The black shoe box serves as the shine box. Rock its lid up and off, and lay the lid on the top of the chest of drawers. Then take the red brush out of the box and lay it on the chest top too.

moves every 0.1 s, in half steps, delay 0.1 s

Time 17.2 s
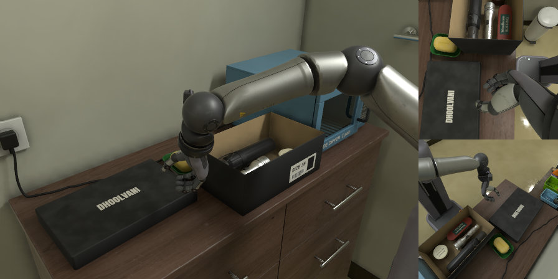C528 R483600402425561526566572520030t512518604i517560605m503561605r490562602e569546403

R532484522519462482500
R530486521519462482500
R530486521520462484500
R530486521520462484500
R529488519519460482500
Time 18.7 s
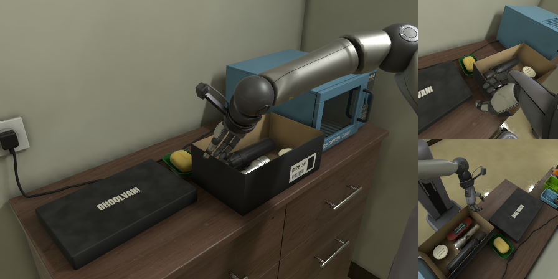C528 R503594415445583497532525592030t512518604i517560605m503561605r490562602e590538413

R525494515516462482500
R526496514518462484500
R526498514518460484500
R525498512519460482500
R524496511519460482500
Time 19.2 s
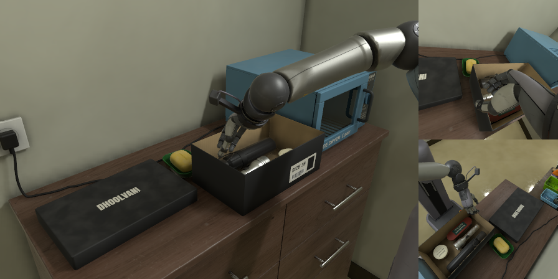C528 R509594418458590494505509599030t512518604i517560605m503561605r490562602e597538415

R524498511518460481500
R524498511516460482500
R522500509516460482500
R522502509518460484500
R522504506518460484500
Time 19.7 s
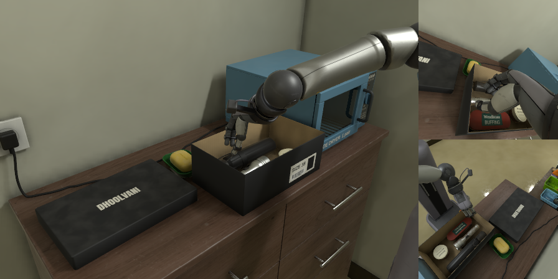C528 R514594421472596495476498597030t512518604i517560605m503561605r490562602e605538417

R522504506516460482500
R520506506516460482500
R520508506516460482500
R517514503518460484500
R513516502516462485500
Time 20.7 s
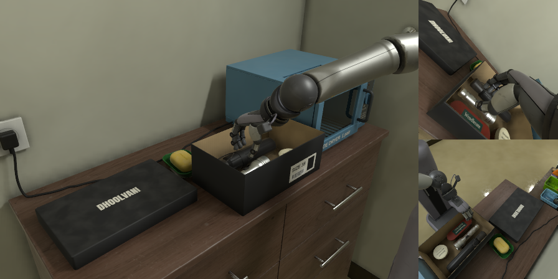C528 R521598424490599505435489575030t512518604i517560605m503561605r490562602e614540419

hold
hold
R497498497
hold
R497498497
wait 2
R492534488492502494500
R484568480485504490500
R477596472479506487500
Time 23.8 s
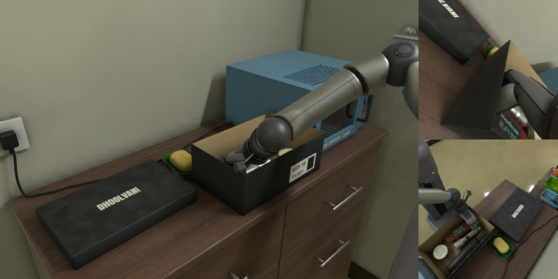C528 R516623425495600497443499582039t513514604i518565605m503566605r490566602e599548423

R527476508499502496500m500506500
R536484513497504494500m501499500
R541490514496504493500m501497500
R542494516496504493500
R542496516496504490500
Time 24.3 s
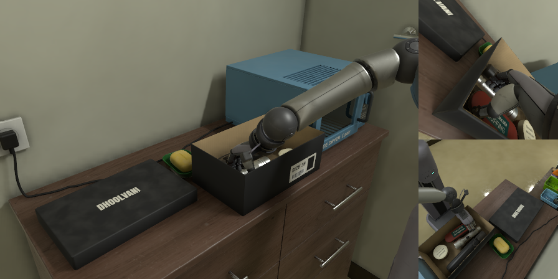C528 R521620427498600496445502583056t513505604i518573605m504574605r489573602e605547423

R542498516497504491500
R539502515497504491500
R528512509
R515520502
R504522499
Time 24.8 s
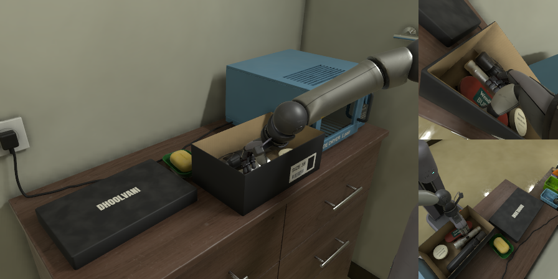C528 R530620431504600494447507585055t513505604i518573605m504574605r489573602e611547424

R502520496
R500514497
R500508497
R500504497
Rt500498500
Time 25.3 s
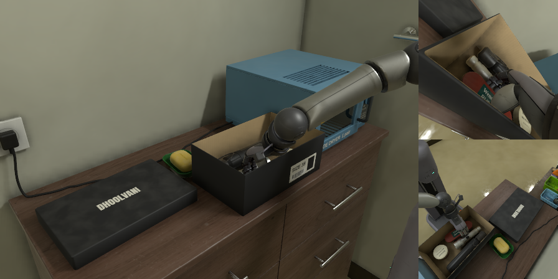C528 R531624431504600494447508585054t513507604i518573605m504573605r489573602e611548424

hold
Rm499501500
Rt500497500
hold
R500502497t500505500i500495500m500495500r501495500
Rt500505500
Ri500495500m500495500r500495500
Rt500506500m500499500r500495500
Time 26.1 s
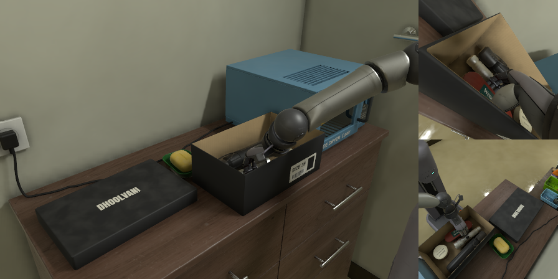C528 R531624431504600494447508585049t513508605i518570605m503570605r490570602e611548424

Rt501518498i500491500m500496500r500498500
Rt502530494i500485498m500493499r500497500
Rt502533492i500483497m500491498r500496499
Rt502533492i500481497m500489498
Rt502533491
hold
Rm501490498
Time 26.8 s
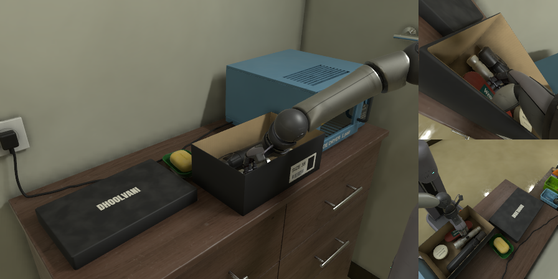C528 R531624431504600494447508585046t513510605i518569605m503569605r489569602e611548424

hold
R499498499
R497492497
R497482497
R497468497
R496456498
R496446501
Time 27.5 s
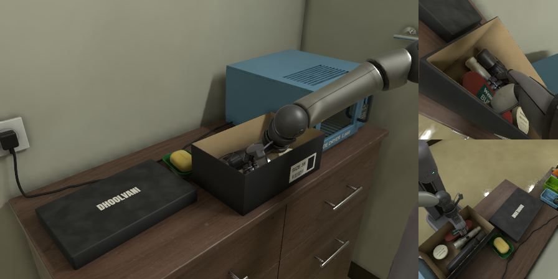C528 R531621431504600494447508585046t514510605i518569605m503569605r489569602e611547424

R494438503
R493434504t500532491i499481497r501495500
R493436504
R494452503
hold
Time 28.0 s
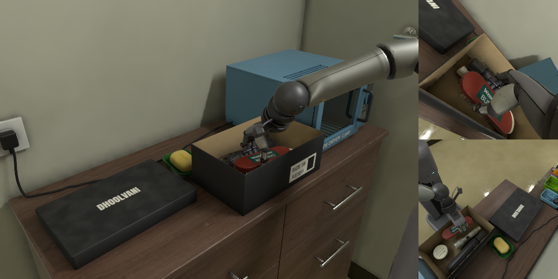C528 R529608432504600494447508585046t513510605i518569605m503569605r490569602e613543421

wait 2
R499498499
hold
R499480501
R498450504
R496424504e510488490
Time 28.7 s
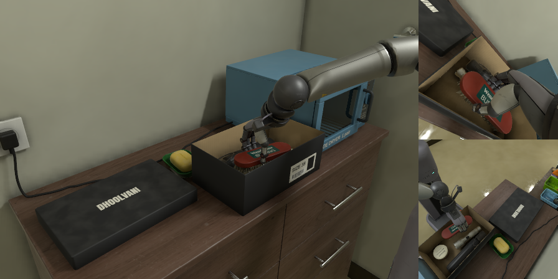C528 R529606432504600494447508585046t513510604i518569605m503569605r490569602e614542421

R490414498
R474428481500498500500
R449450454500494500500
R427474428500492500500
R414490414500490500500
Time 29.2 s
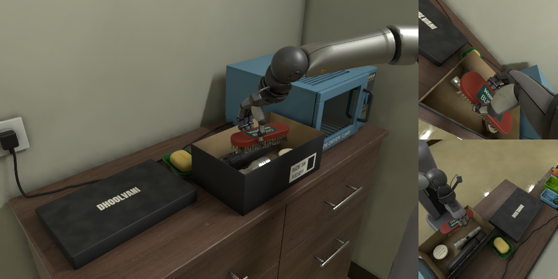C528 R524591429504600494446508584046t513510604i518569605m503569605r490569602e609537417

R410498406500490500500
R407498403500490500500
R406498402500488500500
R406500402500488500500
R410502406500490500500
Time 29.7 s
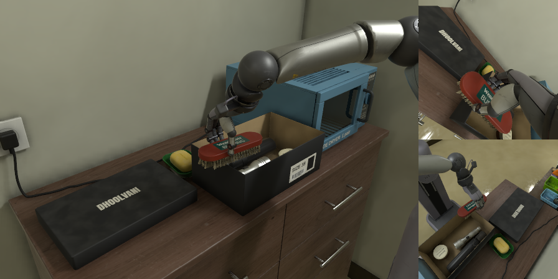C528 R504590409505600494439508579046t513510604i518569605m503569605r490569602e588535409

R415508409500490500500
R429524424500492500500
R450550446
R471576469500496503500
R488598487
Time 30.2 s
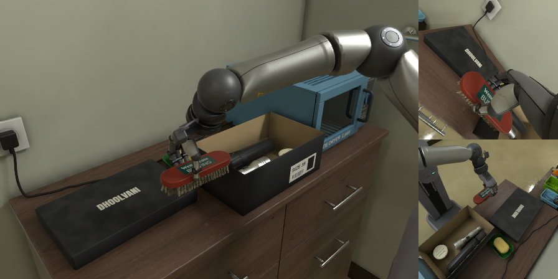C528 R489594393506600494435508575046t513510604i518569605m503569605r490569602e574537401

R497608494
R500614497500500500500
R501602499
R501580499
R501554499
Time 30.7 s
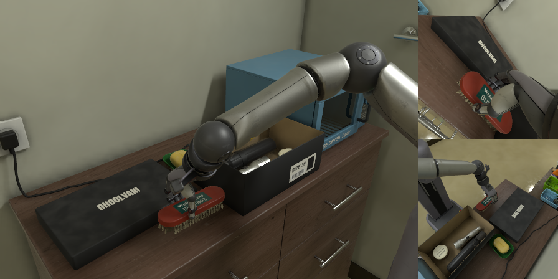C528 R487617392505600494434508575046t513510604i518569605m503569605r490569602e568545402

R501534499
R500520497
hold
hold
hold
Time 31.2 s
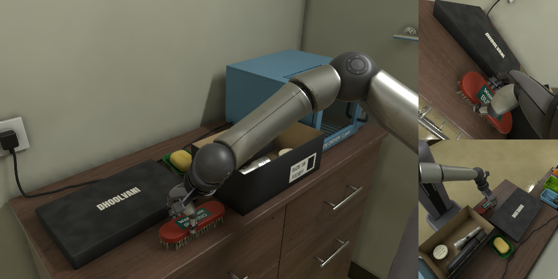C528 R487625392505600494434508575046t513510604i518569605m503569605r490569602e566548402

hold
hold
R503498500
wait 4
Rt500517498i500490499m500495499r500498500
R501496499t499500500i500499500m500499500r500499500
R501494499t500499500i500502500m500501500r500502500
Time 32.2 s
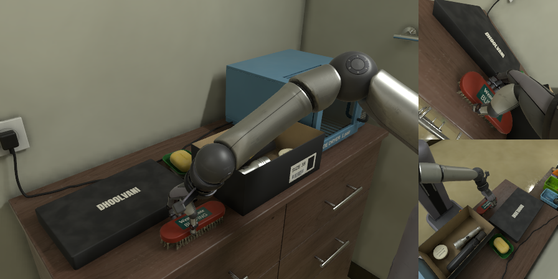C528 R488625392505600494434508575047t513510605i518569605m503569605r490569602e566548402

R501492499t500498500i500503500m500503500r500503500
R500490497t500498500i500504500m500504500r500504500
R500482497t500492499i500507500m500508500r500508500
R503462497504500504500t500491500i500508500m500508500r500508500
R506438495510500507500t500494500i500504500m500504500r500505500
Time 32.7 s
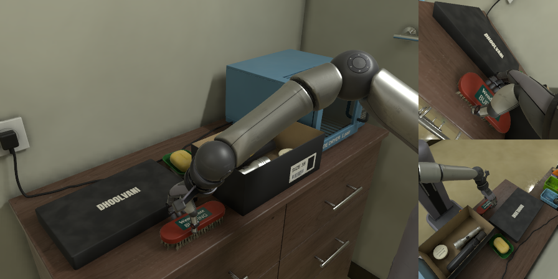C528 R488623392505600494434508575057t513505604i518574606m503574605r490574602e567548402

R513422488515500513500t500498500m500501500
R518412481519500518500t500501500
R528408474525500521500
R536404469529500525500
R541404465533500527500
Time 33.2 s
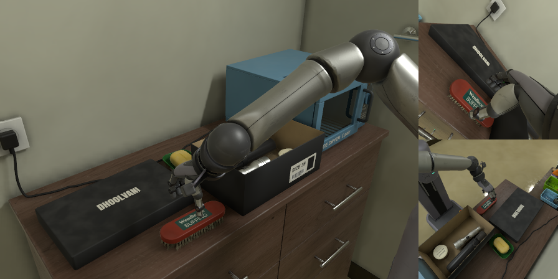C528 R490608390495600505434493575066t513499604i518578606m503579605r490579602e573537399

R539410466532500528500
R526436475523500519500
hold
hold
R499498499
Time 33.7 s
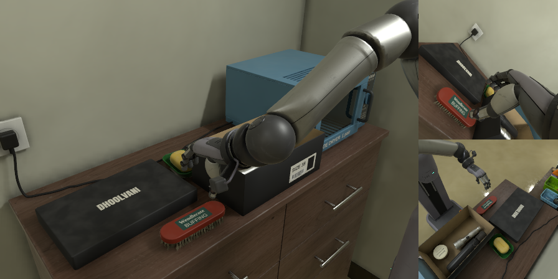C528 R497591385479595524437468571066t513500604i518578606m503579605r490579602e581526391

R499498499500500500500
hold
R501500499
hold
hold
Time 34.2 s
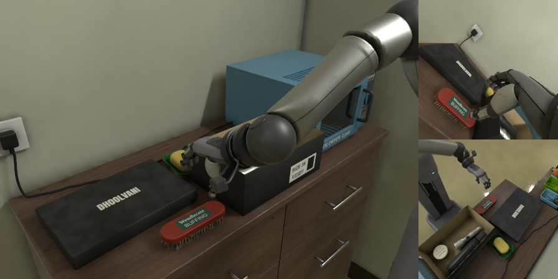C528 R497591384479595524437468571066t513500604i518578606m503579605r490579602e581525391

hold
hold
hold
hold
hold
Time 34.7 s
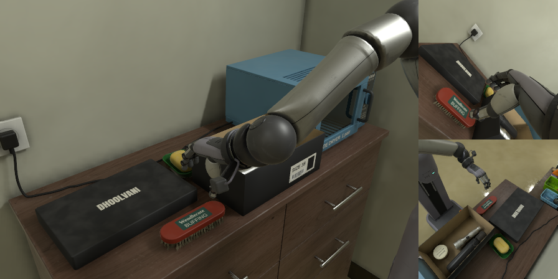C528 R497591385479595524437468571066t513500604i518578606m503579605r490579602e581525391

hold
hold
hold
hold
hold
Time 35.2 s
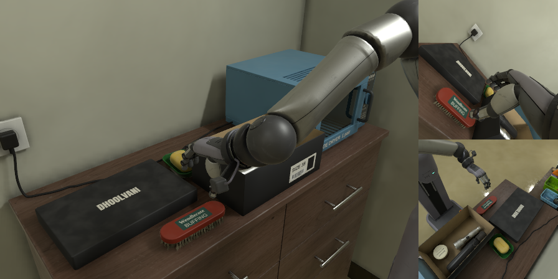C528 R497591385479595524437468571066t513500604i518578606m503579605r490579602e581525391

done
